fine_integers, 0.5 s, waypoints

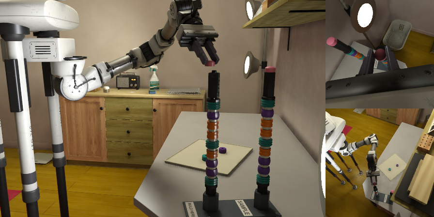R 719 -299 452, 30 -67 -67, -91 -42 1, 26. Base. Camera 583 -1172 499, 0 98 -21, 100 -1 -1
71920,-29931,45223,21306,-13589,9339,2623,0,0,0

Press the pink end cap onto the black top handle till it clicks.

72829,-31865,44050,21311,-13527,9433,0,-1,15,1
